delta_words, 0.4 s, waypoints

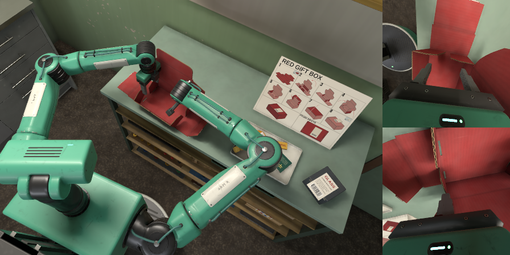R 49 977 643, 20 90 39, -83 -6 56, 0. L -135 965 714, -1 100 0, 56 0 83, 74. Base. Camera 1060, 5 88 46, 100 -5 0

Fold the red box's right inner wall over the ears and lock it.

R right 4 down 6 away 6 tipaway 0 L left 39 up 7 near 6 cw 1 open 9 B500500500
